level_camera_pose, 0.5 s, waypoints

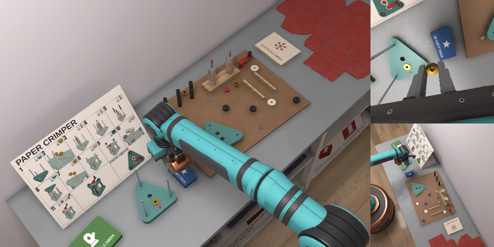R -137 1253 732, 0 100 1, 84 -1 54, 21. Camera 1403, -6 82 57, 100 7 0
R466813433500600501584499554021

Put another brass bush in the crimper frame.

R446809416500600500575500566020
